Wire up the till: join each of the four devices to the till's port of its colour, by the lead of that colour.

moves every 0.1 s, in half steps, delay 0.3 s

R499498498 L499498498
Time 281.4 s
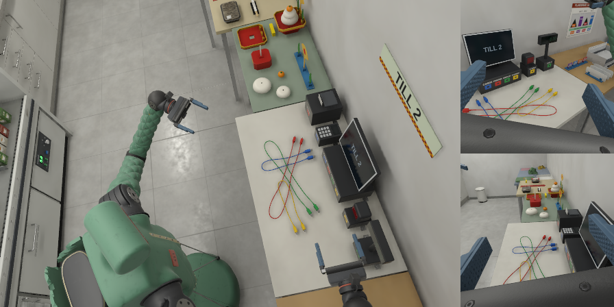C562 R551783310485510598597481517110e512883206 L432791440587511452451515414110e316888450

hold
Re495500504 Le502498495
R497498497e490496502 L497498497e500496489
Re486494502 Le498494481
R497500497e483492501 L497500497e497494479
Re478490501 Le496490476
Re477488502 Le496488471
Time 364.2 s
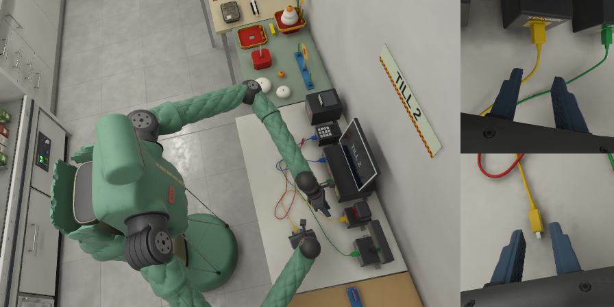C562 R527899345484585550595500530029e453865223 L564883362546580460488461409033e480820494

hold
hold
R496496502500500500471
hold
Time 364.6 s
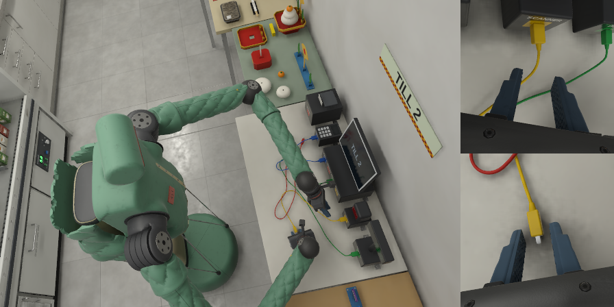C562 R526902346484585550595500530029e452865223 L564883362546580460488461409033e480820494

hold
hold
hold
hold
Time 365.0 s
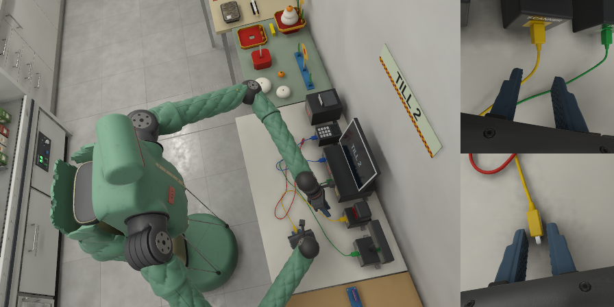C562 R526903346484585550595500530013e452866223 L564883362546580460488461409033e480820494

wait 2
R499472498 L472494497491506504500
R502448495503498497500 L443490490483514510500
R505438498515488489500 L410486485472524517500e471506539
R507446501527478482500 L391480480465530520500e467504543
R509460505533472477500 L381480478461532521500e460514544
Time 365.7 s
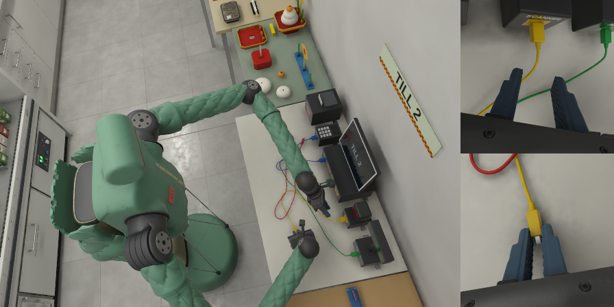C562 R526901346484585550595500530012e452865223 L562883362544579458487459410033e479820495

R510472507536470473500 L386480480463530521500e459524536
R510478507538468472500 L408484486470524516500e467528523
R509476505538470472500 L441486491480516509500
R509478505536470473500 L469494494
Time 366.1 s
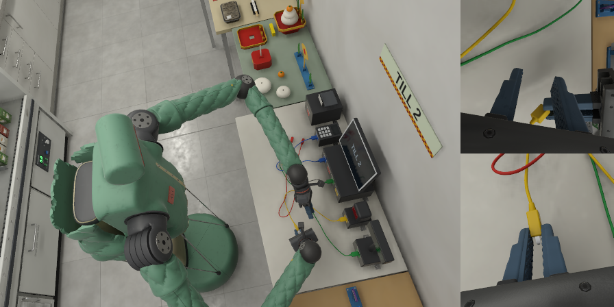C562 R528890345486578561590483541012e450863219 L541879358524572434478438425033e471822505

R506478504535472476500 L490496498496504502500
R504482505529476481500
R502486504520484485500
hold
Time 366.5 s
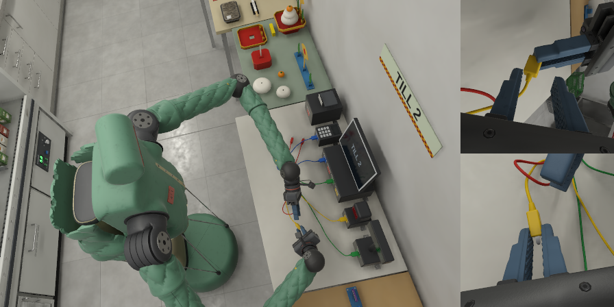C562 R531886346485562577572454551012e445866219 L528877356509562422475426438033e466825510

R496496502504498498500
R498496501 L496496502
hold
hold
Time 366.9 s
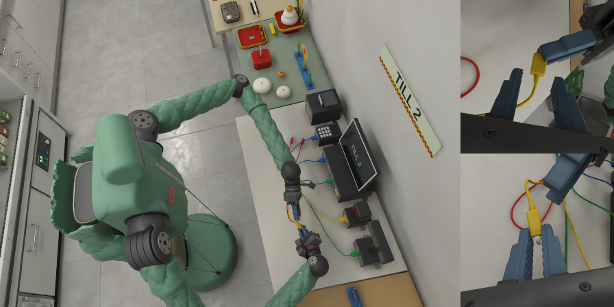C562 R531883347481551584560438551012e444869222 L528878356508562422474425439033e465826510

hold
L497508484
L499520468501500502500
L499524463
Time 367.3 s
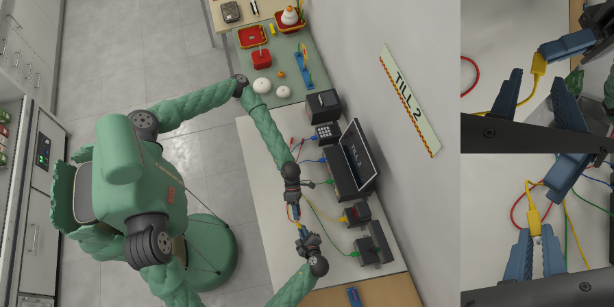C562 R532883347481550584560438551012e444869222 L528877356508562422474425439033e465826510

R498498501 L501520471
L501512482
L499504492
hold
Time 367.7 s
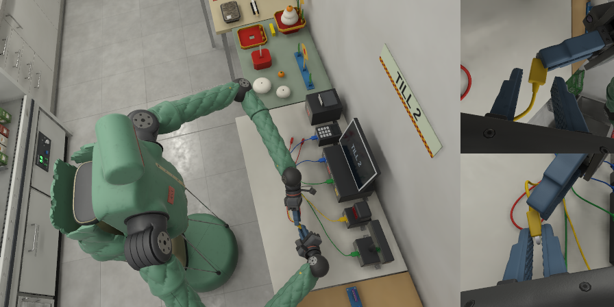C562 R532883346481550584560438551012e444869222 L528882350508562422475425438033e468828505

hold
hold
L498498501500498500466
hold
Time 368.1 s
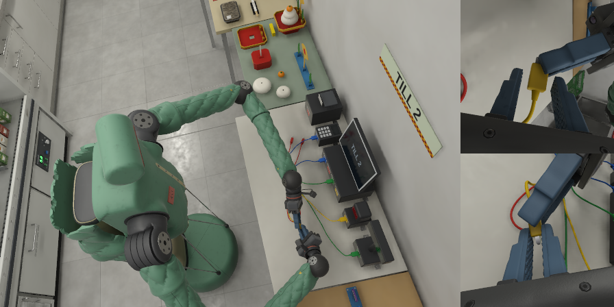C562 R531883347481550584560438551012e444869222 L528883348508562422475425438033e469830503

hold
hold
hold
hold
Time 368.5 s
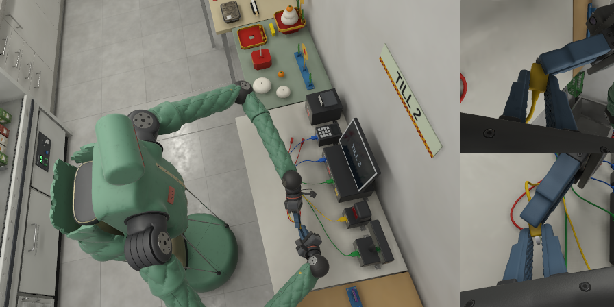C562 R532883347481550584560438551012e444869222 L528884348508562422476425438018e469830503

hold
hold
L497494499
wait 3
R497498503499500498517 L496496502
hold
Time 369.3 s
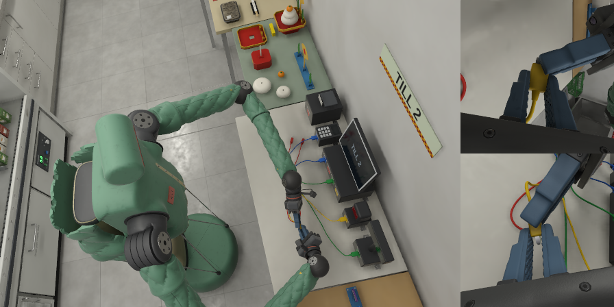C562 R532883346481550584560438551012e444869222 L528883347508562422476425438017e469830503

hold
R498498501
hold
hold
hold
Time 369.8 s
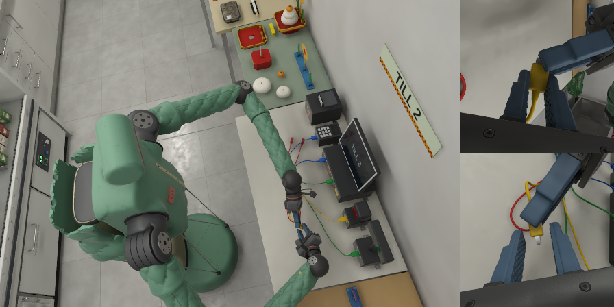C562 R532883347481551584560438551029e444869222 L528883348508562422476425438017e469830503

hold
R500488489
R507474466e503490492
R510460452497490493500e516478486 L504498509505496496500
R511448451491474480500e541466489 L519504524516490491500
R510448463487462471500 L538510542525480487500
R509454472485456467500 L554514557534472483500
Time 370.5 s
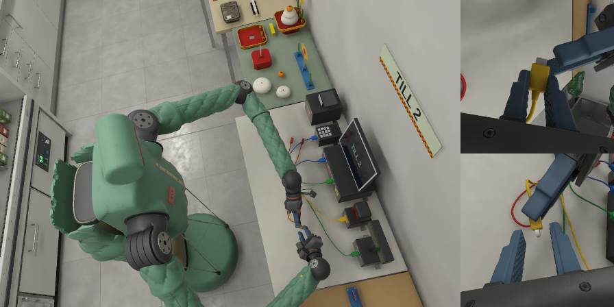C562 R533879340480552583557437553029e444866219 L529883348510563423476426437017e469829503

R509468476485454465500 L561514569539468479500e513480494
R507486477484454463500 L562512571540466478500e513488490
R507506477485454465500 L561510569540466478500e516496482
R507522477485454465500 L560510567540466478500e519502474
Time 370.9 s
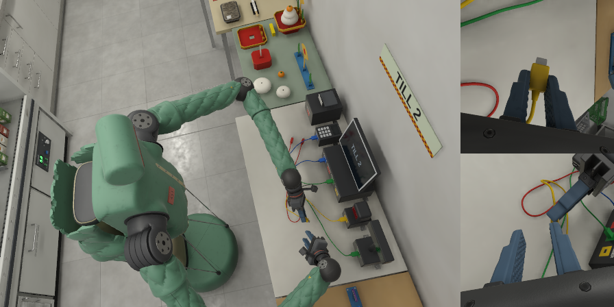C562 R536871333470565570523434572029e455858217 L540886359530576442481445419017e471824504

R511528480486460469500 L562508571542466477500e524498470
R508524483489466474500 L560508572542464477500e526500465
R504516489493478484500 L557508571540466478500e529498461
L557512569539468479500e529502457
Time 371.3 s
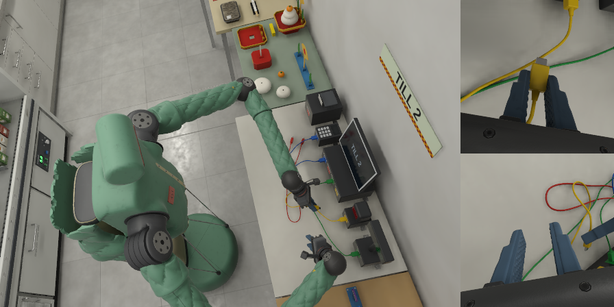C562 R538875328469580552482442579029e461853218 L553889373553581475496473404017e474823501

R498498501498498496500 L548518555530476483500e524508459
L535528530516486491500e516514467
L516524512505496498500
L506512504
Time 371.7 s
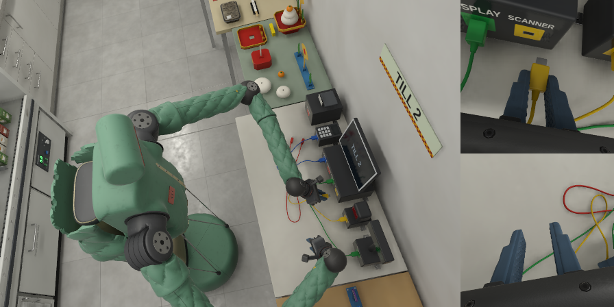C562 R539877327470583546470446579029e462852218 L565892386566575506514496401017e478822496

hold
hold
L496498502
hold
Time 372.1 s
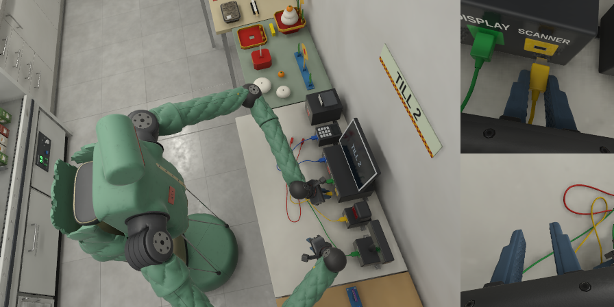C562 R539877327470584546470446579029e462852218 L569896388568573512517500402017e479824493

R498498501
L502498504
L503498507500498500500
L506498508
L508498508
L509498505
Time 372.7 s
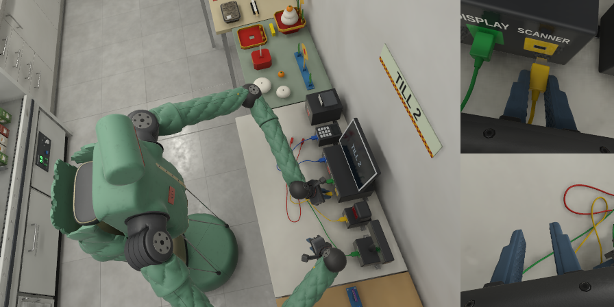C562 R539877327470584546470446579029e462852218 L569896388567573512517500402017e479824493

L508498503
L508498503
L509496505
L509498505
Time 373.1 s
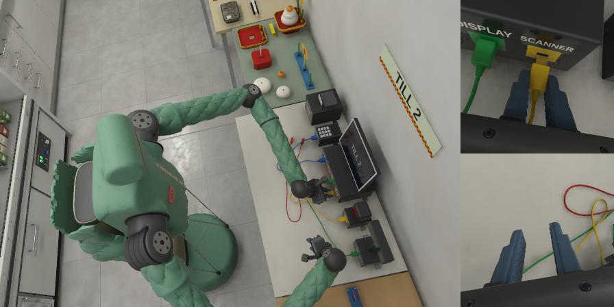C562 R539877327470584546470446579029e462852218 L571896389567573512518500402017e479824492

L511498504
L513498505499500498500
L518498505
L518498507
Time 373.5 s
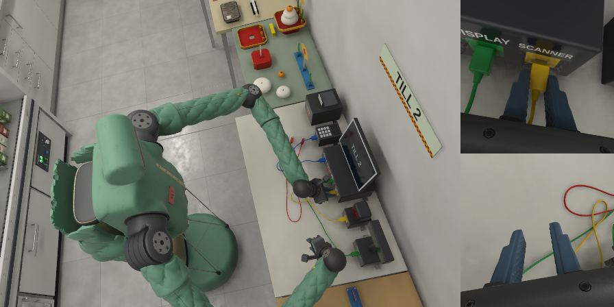C562 R539877327470584546470446579029e462852218 L573896390567573512518500402017e479824492

L518498505
L520498506
L526498508
L530498509
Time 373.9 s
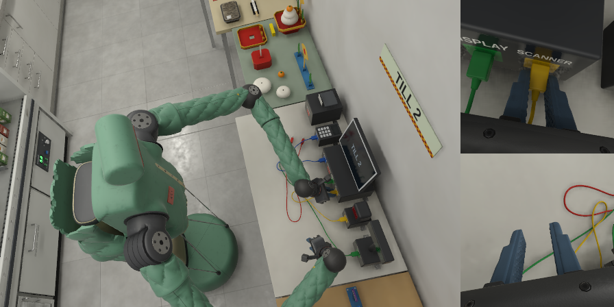C562 R539877327470584546470446579029e462852218 L574896390567573512518500402017e480824491

L535498511
L501498502499500498500
hold
hold
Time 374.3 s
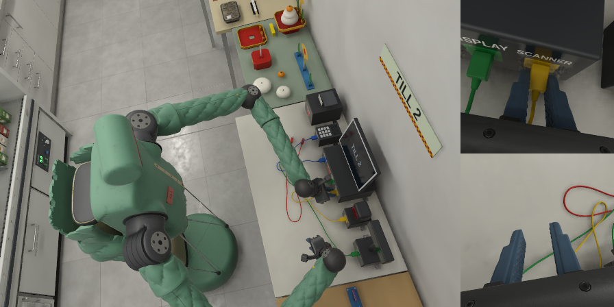C562 R538877327470584546470446579029e463853219 L574896390566574512518500402017e480824491

L501498502
hold
hold
L496496502
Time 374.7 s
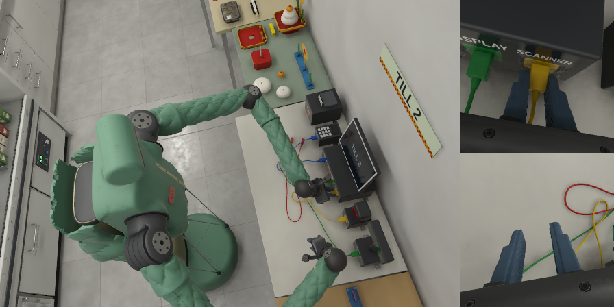C562 R539877327470584546470446579029e463852218 L574896390567573512519499402017e479825492

hold
hold
hold
R487478515498512510505 L496496502500500500516
